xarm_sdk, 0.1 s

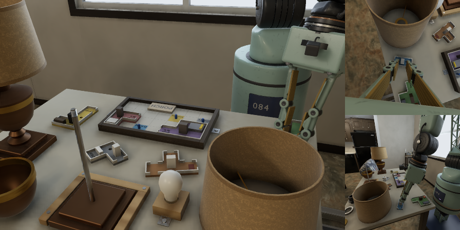R 551 81 79, 29 -13 -95, -41 -91 0, 28. Camera 1207 37 492, -81 -31 -50, -34 94 -3
arm.set_servo_cartesian([551.2, 81.1, 78.6, 179.9, -18.4, -23.9])
arm.set_gripper_position(137)

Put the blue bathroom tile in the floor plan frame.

arm.set_servo_cartesian([557.7, 78.3, 58.6, 180.1, -18.4, -23.9])
arm.set_gripper_position(140)
